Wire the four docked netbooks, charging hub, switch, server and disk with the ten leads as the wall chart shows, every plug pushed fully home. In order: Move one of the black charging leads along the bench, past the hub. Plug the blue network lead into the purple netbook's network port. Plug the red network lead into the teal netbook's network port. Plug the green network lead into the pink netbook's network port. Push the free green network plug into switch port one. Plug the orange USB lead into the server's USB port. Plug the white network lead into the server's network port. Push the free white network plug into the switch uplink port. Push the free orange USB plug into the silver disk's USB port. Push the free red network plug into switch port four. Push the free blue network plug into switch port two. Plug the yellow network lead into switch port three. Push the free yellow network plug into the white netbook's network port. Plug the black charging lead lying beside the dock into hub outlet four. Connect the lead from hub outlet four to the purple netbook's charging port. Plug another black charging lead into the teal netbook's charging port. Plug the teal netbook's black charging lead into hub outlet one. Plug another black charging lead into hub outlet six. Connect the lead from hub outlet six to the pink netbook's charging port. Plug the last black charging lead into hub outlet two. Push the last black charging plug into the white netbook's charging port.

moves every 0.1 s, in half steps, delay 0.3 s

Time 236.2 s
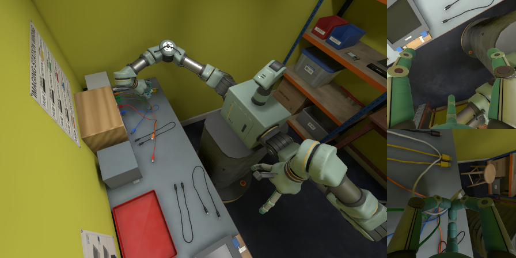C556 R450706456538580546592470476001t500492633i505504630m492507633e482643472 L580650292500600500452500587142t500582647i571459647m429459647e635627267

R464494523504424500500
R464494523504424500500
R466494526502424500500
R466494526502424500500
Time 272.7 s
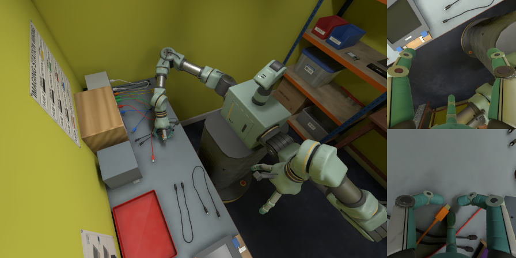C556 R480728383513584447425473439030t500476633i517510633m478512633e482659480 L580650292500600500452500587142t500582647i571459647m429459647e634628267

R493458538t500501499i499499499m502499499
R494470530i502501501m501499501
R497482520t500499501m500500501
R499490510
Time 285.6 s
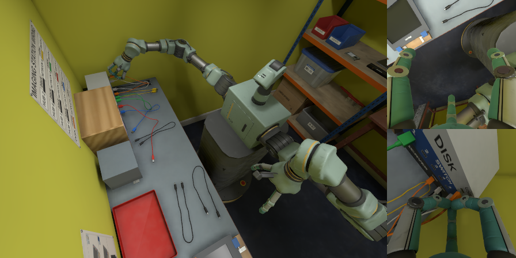C556 R397694475438577488434457562002t500491632i506503630m492506633e499659505 L580650292500600500452500587142t500582647i571459647m429459647e634627267

hold
R498496498
R496494496t500504498i497499499m505496496
R494494496t500505497i497498498m506496495
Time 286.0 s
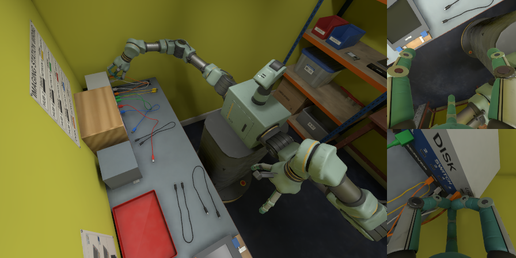C556 R396694475438577488434457562002t500491632i506503630m492506633e499659504 L580650292500600500452500587142t500582647i571459647m429459647e634627267

R494494496i496498498
R492496495
R492496493
R502498500
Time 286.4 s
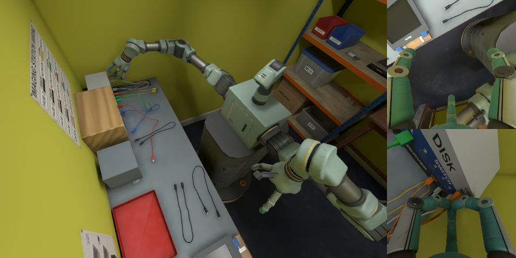C556 R396694475438577488434457562001t500490632i506503630m492505633e499658504 L580650292500600500452500587142t500582647i571459647m429459647e634627267

R502498500
hold
R502498500500500500500
hold
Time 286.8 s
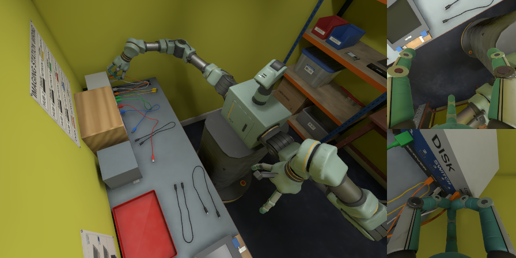C556 R396694475438577488434457562001t500490632i506503630m492505633e498658504 L580650292500600500452500588142t500582647i571459647m429459647e634627267

hold
hold
hold
R500496500
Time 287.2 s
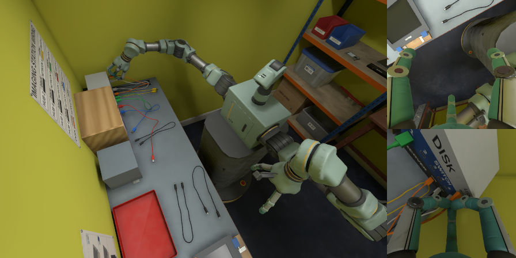C556 R396694474438577488434457562001t500490632i505503630m492505633e499658504 L580650292500600500452500587142t500582647i571459647m429459647e634627267

hold
hold
hold
hold
hold
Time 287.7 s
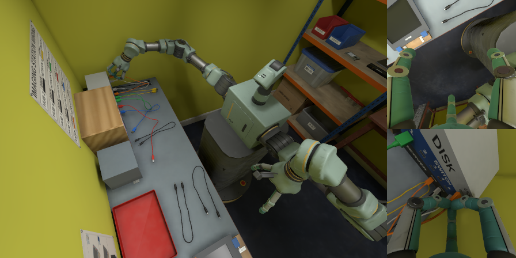C556 R396694475438577488434457562001t500490632i506503630m492506633e499658504 L580650292500600500452500587142t500582647i571459647m429459647e634627267

hold
R496496498
R492496495
R490496495
R488496493
R486498493
R483498491
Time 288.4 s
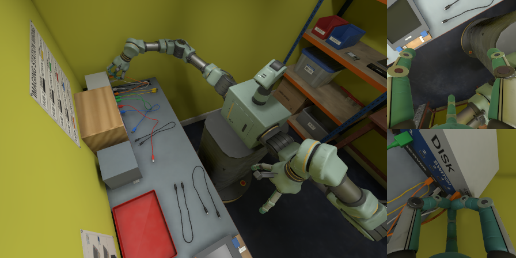C556 R396694475438578488434457562001t500490632i506503630m492506633e498658503 L580650292500600500452500587142t500582647i571459647m429459647e634627267

R483498491
R483496491
R485498491
R485496491
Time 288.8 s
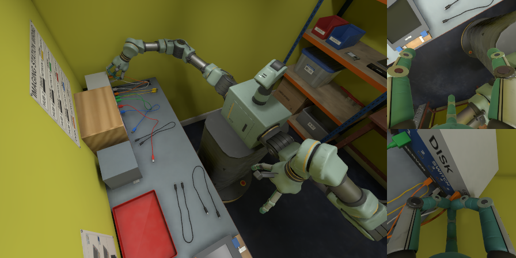C556 R394694474438578488434457562001t500490632i506503630m492505632e497658502 L580650292500600500452500588142t500582647i571459647m429459647e634627267

R485496491500498502500
hold
hold
hold
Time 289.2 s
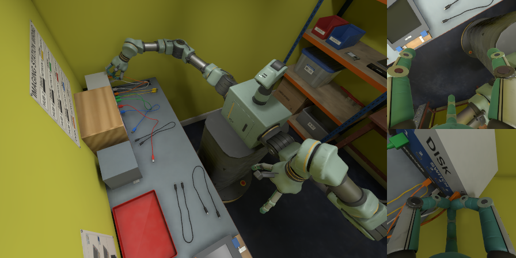C556 R394694474438578488434458562002t500489632i506502630m492505632e496657501 L581650292500600500452500588142t500582647i571459647m429459647e634627267

hold
hold
hold
R494498496i497499499
